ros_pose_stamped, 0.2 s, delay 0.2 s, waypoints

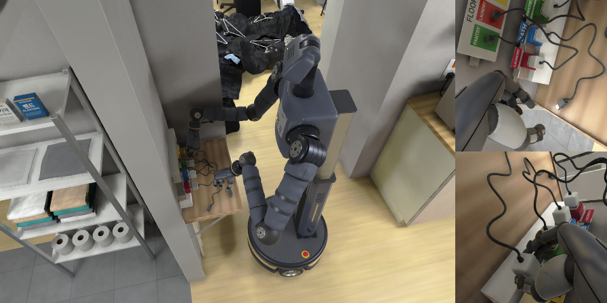R 558 -182 97, 51 -4 -86, -25 95 -19, 26, tips 20 27 124, 24 68 125, 7 67 124, -10 43 56, -22 42 51. L 388 113 166, 17 34 -93, -89 45 0, 15, tips 15 -26 124, 15 -68 125, 7 -44 74, -10 -40 66, -22 -39 60. Base. Camera 330 887 1385, 1 -63 -78, -100 5 -6
right_pose: {position: {x: 0.5579, y: -0.1825, z: 0.0970}, orientation: {x: -0.149, y: 0.952, z: -0.061, w: 0.260}}
right_gripper: {position: 0.0259}
right_thumb: {thumb_x: 0.0200, thumb_y: 0.0267, thumb_z: 0.1239}
right_index: {index_x: 0.0242, index_y: 0.0684, index_z: 0.1255}
right_middle: {middle_x: 0.0074, middle_y: 0.0668, middle_z: 0.1242}
right_ring: {ring_x: -0.0096, ring_y: 0.0427, ring_z: 0.0560}
right_little: {little_x: -0.0219, little_y: 0.0420, little_z: 0.0510}
left_pose: {position: {x: 0.3880, y: 0.1126, z: 0.1660}, orientation: {x: -0.515, y: 0.836, z: 0.101, w: 0.164}}
left_gripper: {position: 0.0154}
left_thumb: {thumb_x: 0.0155, thumb_y: -0.0257, thumb_z: 0.1240}
left_index: {index_x: 0.0151, index_y: -0.0684, index_z: 0.1252}
left_middle: {middle_x: 0.0066, middle_y: -0.0437, middle_z: 0.0740}
left_ring: {ring_x: -0.0101, ring_y: -0.0400, ring_z: 0.0661}
left_little: {little_x: -0.0216, little_y: -0.0394, little_z: 0.0597}
base: {forward: 0.0000, left: 0.0000, turn_left: 0.000}

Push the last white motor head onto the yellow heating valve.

right_pose: {position: {x: 0.5737, y: -0.1807, z: 0.0984}, orientation: {x: -0.178, y: 0.946, z: -0.071, w: 0.262}}
right_gripper: {position: 0.0104}
right_thumb: {thumb_x: 0.0178, thumb_y: 0.0536, thumb_z: 0.1150}
right_index: {index_x: 0.0219, index_y: 0.0522, index_z: 0.1209}
right_middle: {middle_x: 0.0054, middle_y: 0.0548, middle_z: 0.1202}
right_ring: {ring_x: -0.0097, ring_y: 0.0430, ring_z: 0.0559}
right_little: {little_x: -0.0215, little_y: 0.0417, little_z: 0.0514}
left_pose: {position: {x: 0.3907, y: 0.1130, z: 0.1647}, orientation: {x: -0.514, y: 0.836, z: 0.101, w: 0.162}}
left_gripper: {position: 0.0155}
left_thumb: {thumb_x: 0.0159, thumb_y: -0.0258, thumb_z: 0.1240}
left_index: {index_x: 0.0159, index_y: -0.0683, index_z: 0.1255}
left_middle: {middle_x: 0.0066, middle_y: -0.0439, middle_z: 0.0738}
left_ring: {ring_x: -0.0102, ring_y: -0.0406, ring_z: 0.0654}
left_little: {little_x: -0.0211, little_y: -0.0395, little_z: 0.0595}
base: {forward: 0.0002, left: 0.0000, turn_left: 0.001}
